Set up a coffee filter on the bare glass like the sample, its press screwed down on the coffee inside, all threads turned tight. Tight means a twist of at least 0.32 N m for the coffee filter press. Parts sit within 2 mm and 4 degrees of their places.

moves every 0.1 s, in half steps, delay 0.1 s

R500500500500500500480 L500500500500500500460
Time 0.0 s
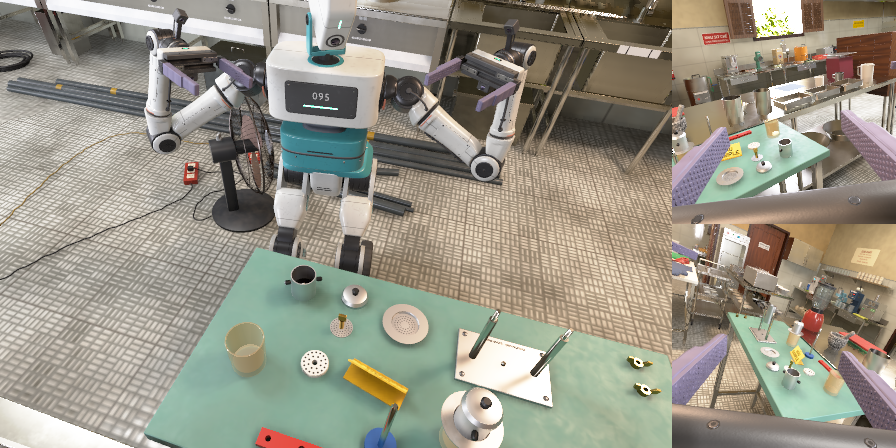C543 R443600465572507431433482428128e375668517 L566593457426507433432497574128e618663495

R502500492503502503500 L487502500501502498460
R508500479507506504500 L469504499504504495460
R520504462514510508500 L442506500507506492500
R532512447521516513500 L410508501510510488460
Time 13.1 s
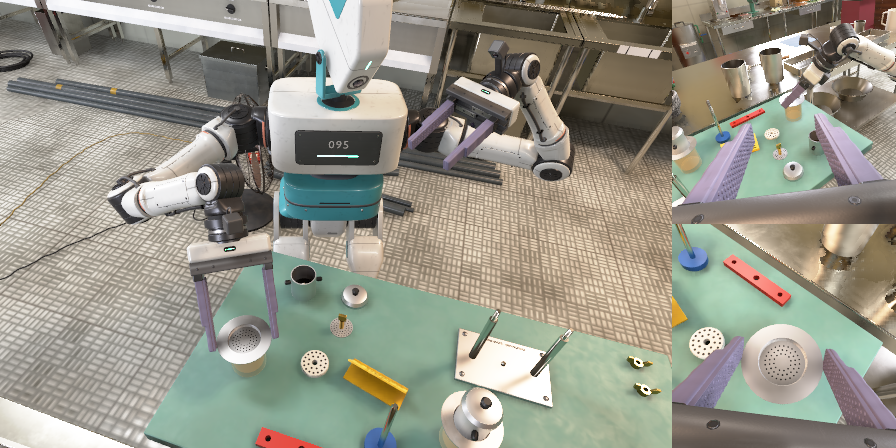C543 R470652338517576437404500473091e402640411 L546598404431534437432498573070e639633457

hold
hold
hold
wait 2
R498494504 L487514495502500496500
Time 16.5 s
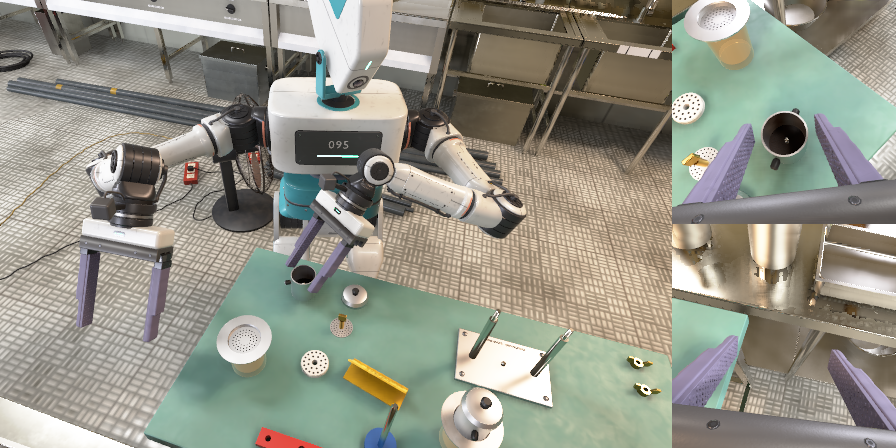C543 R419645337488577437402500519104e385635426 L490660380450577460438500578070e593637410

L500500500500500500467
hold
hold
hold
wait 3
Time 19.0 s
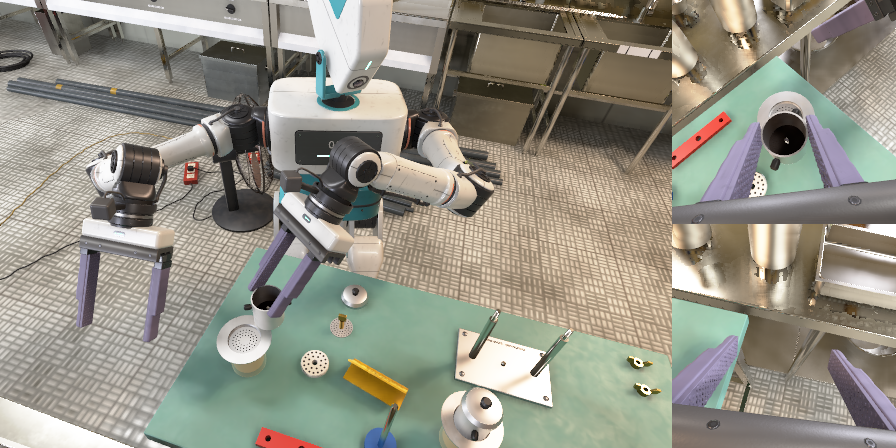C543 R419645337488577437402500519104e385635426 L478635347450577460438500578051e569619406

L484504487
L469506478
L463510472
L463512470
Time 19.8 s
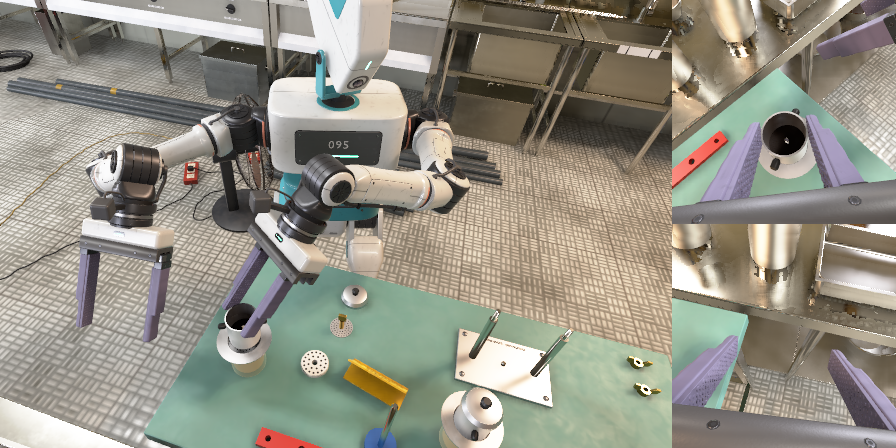C543 R419645337488577437402500519104e385635426 L468639340450577460438500578051e557618406

L500512500
L500508500
L500504500
hold
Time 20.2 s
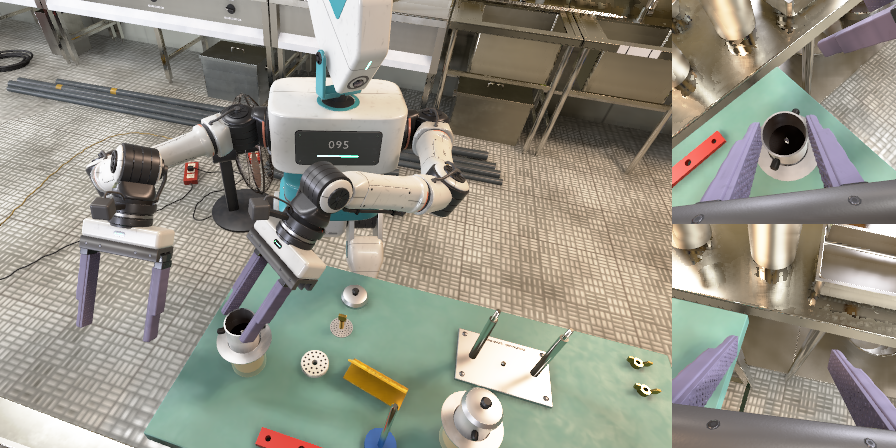C543 R419645337488577437402500519104e385635426 L468641339450577460438500578051e557620406

hold
L500502500500500500515
hold
hold
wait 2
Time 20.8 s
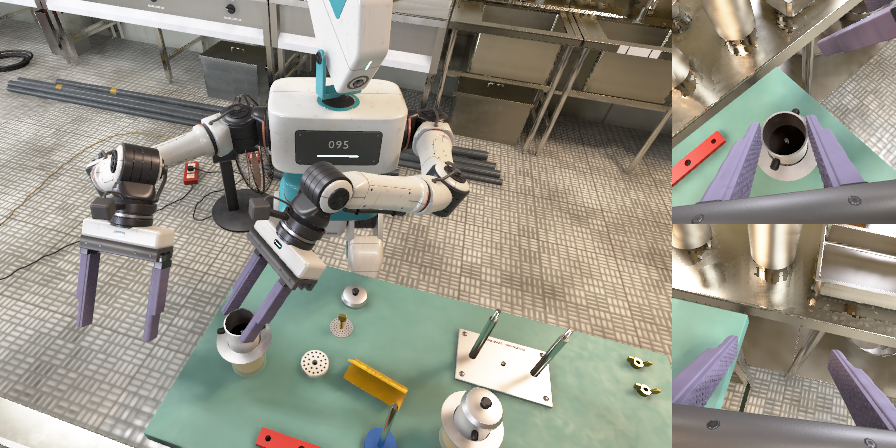C543 R419645337488577437402500519104e385635426 L468642339450577460438500578066e558620406

hold
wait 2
R501484498500500500460 L505494503
R501464498500500500460 L508486506500502500500
R500446500500500500460 L510470512498504504500
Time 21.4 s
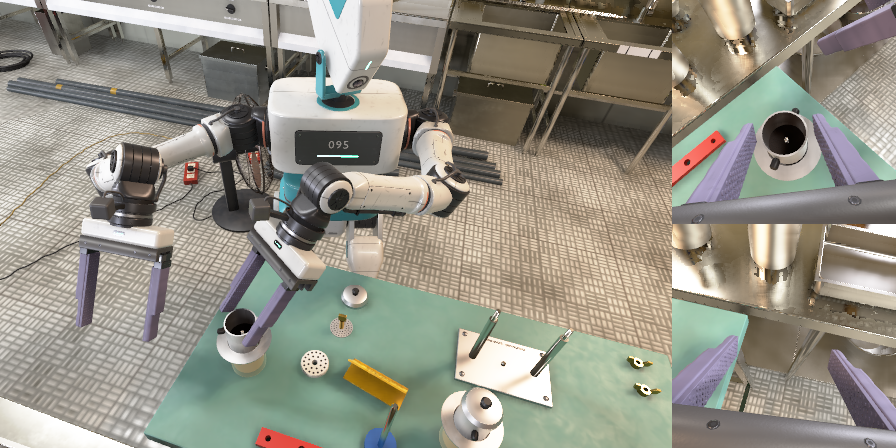C543 R419643337488577437402500519104e386634424 L468641340450577460438500578066e559620406

R500438500500500500460 L505458516494508508508
R502448501500500500460 L491446518490514515500
R502466501500500500464 L477442515488518519500
R500484500 L475452510489516517500
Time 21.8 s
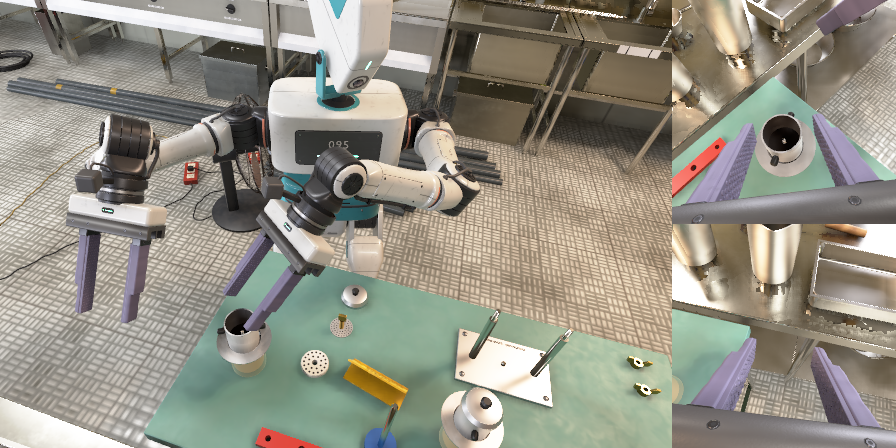C543 R420631337488577437402500519054e390629421 L468631343441570460444500583066e563619406

R500496500 L479468507491512513500
L487484503
hold
hold
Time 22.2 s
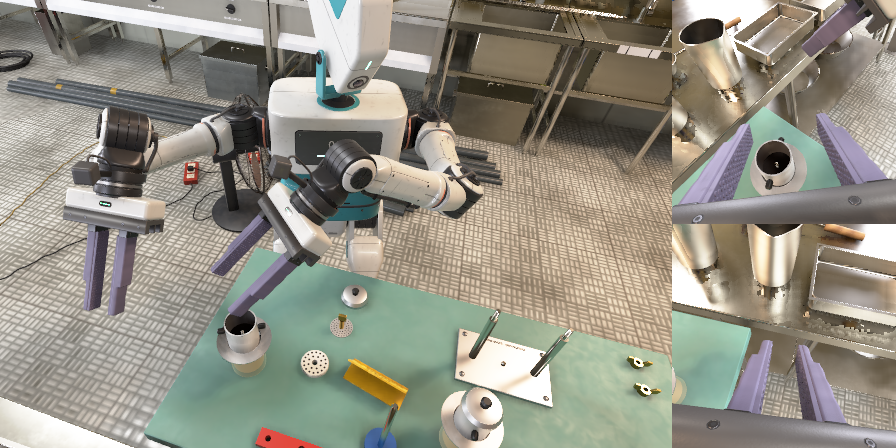C543 R420630337488577437402500519028e390628421 L464625344433563461450500587074e564620405

hold
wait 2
B500500505
B500500519
R503500499 L503500499 B500500537
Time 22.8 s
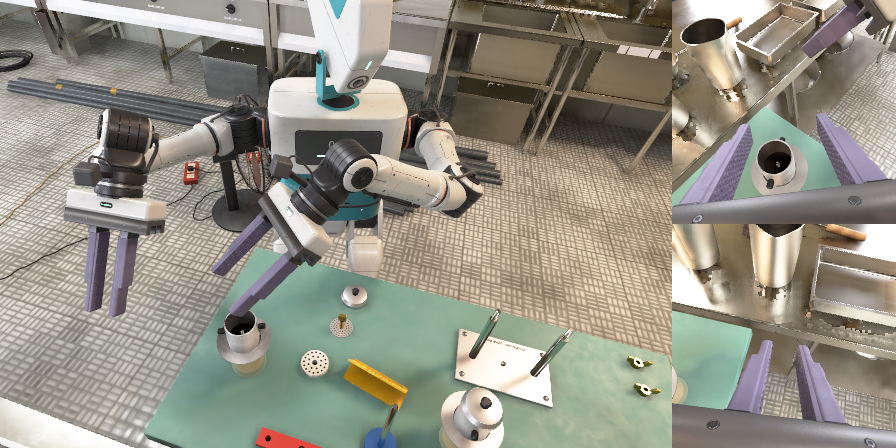C543 R421630336489577437402500517028e390628420 L465625344433563460449500586074e564620406

L504500500 B500500548
R504500498 B500500549
L500500500 B500500540
B500500523
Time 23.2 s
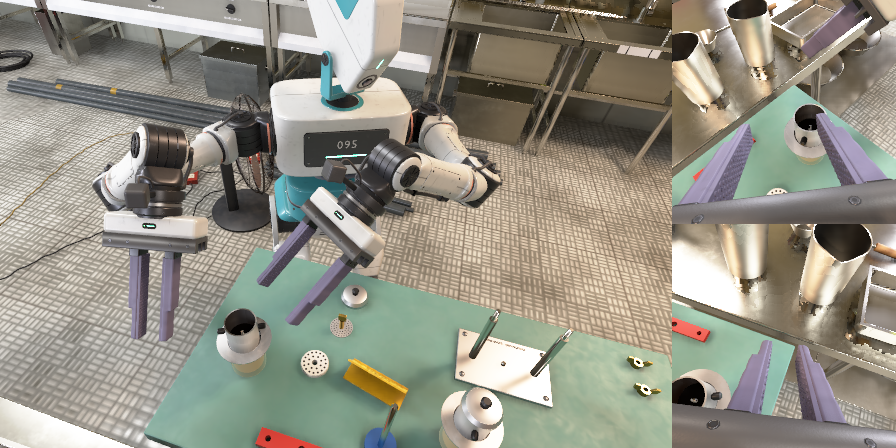C543 R444630326498577436400500504028e400628406 L487625340439563452438500578074e575620414

R496498502 L497500500
L494500501
R497500500
hold
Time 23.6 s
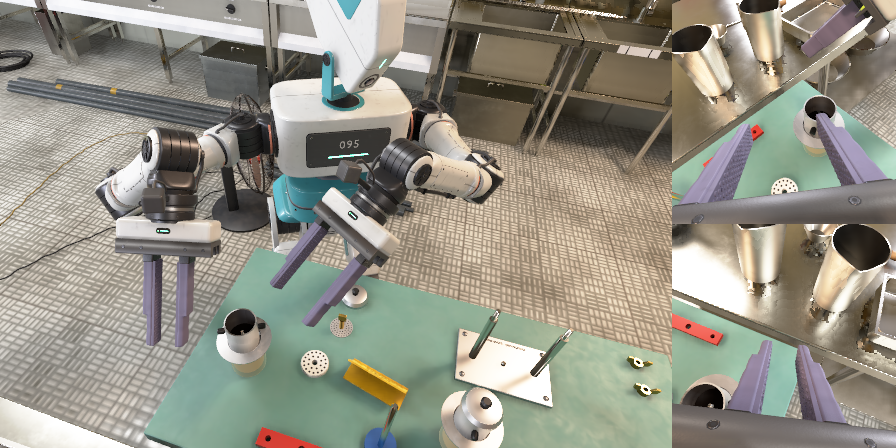C543 R447630325499577436400500501028e404628402 L490625339440563450436500577074e578620417

hold
hold
R518498509504492501500e504486498 L510492510500496500500
R540496520510484500500e508474496 L523482522501492498500
R568494533516474502500e515460494 L543466542502484497500
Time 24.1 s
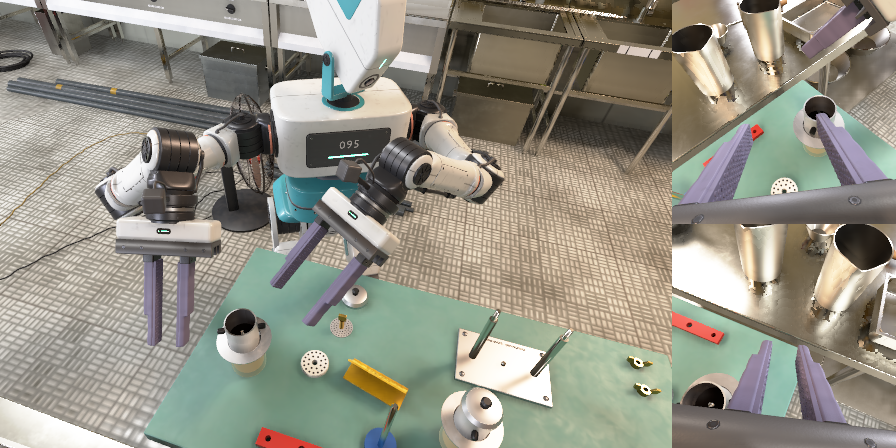C543 R449630325500578437400500499028e404627402 L490624340441563450435500576074e579620417

R588496546522464504500e526450489 L558456556505478496500
R602502554526456505500e535446486 L569452561505476496500
R607514557530454507500e540450487 L575452563506474495500
R603524557528454509500e550454483 L583454562506472495500
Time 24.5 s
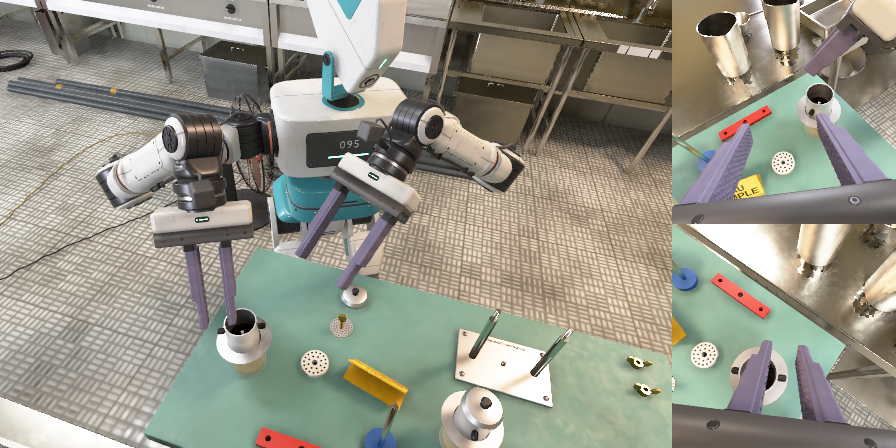C543 R470630336514588455405499470028e411615399 L504614353452566442423500564074e592612422

R598532556526454512500e557464480 L590458560506470495500
R595540553525454514500e562470481 L597464555509466494500
R592546551524454515500e571478478 L601470548511464496500
R586552549521454518500e577482480 L605476541511464496500
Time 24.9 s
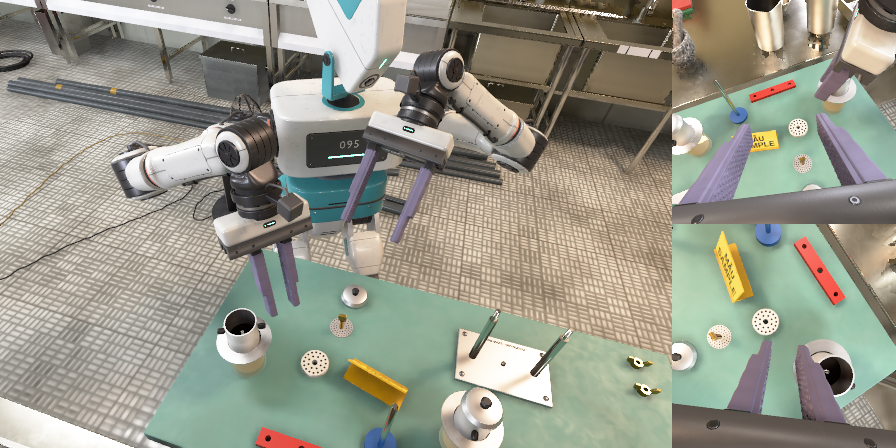C543 R489636347516596476418499442028e421609396 L521606364467570436411500546074e599606427

R580556547520454520500e580488483 L606482535511466496500e542468541
R570554540518458519500e578488489 L596486529510468497500e543460549
R558550533514464518500e572494491 L582490524507472498500e536458552
R540536523508476513500 L557492517507480498500e521472536
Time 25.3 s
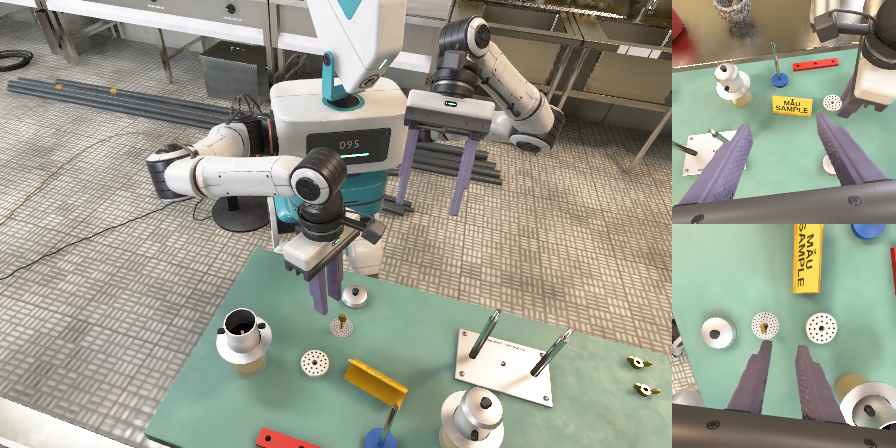C543 R506648357506600495442500418028e438606392 L543602372485575435402500522074e608598437

R522522514505486506500 L533494510504488498500e508486516
R509510504502494501500 L512498504503494500500
R502502501500498500500
L500500500500500500500
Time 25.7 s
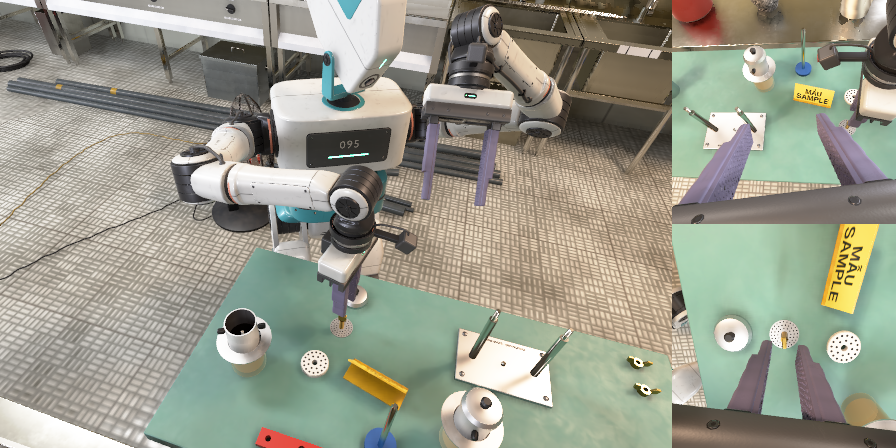C543 R512654360500600500453500412028e447606391 L552601374493577436401500512074e612594442

hold
R501500498500498500500
R501504498500490500500
R500510500500482500500
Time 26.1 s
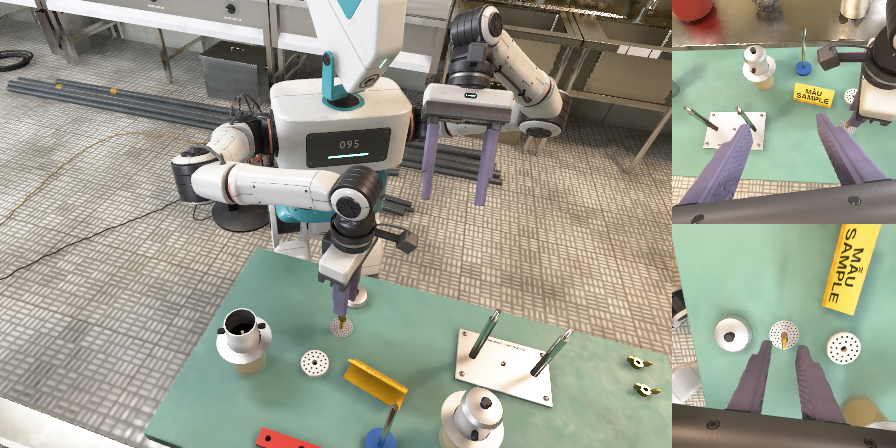C543 R512654360500600500457500410028e447606391 L552601374493577436401500512074e612594442

R497522500500476500500
R497534500500474500500
R498538499500482500500
R500534500
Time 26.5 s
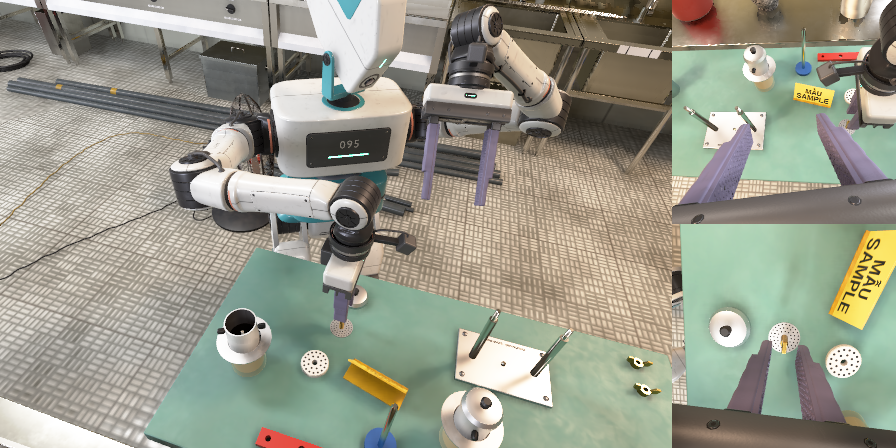C543 R512659360500600500471500404028e446609390 L552601374493577436401500512074e612594441

R500526500500498500500
R500516500
hold
hold
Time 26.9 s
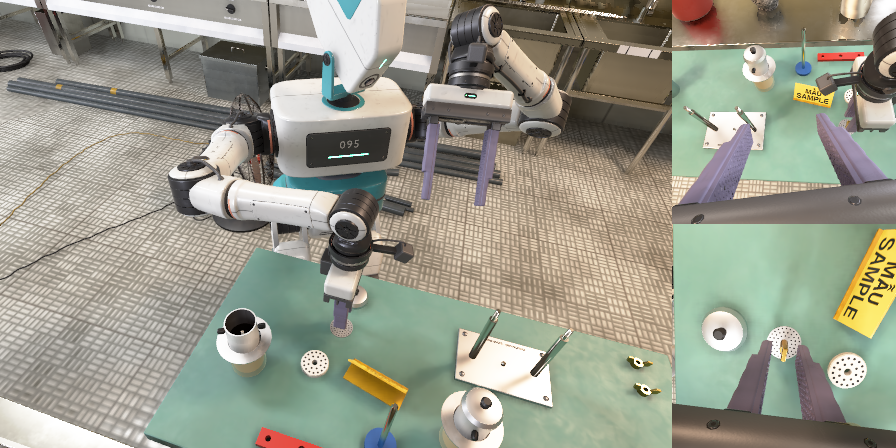C543 R512664360500600500473500404028e445612390 L552601374493577436401500512074e612594441

R500500500500500500472
hold
hold
hold
hold
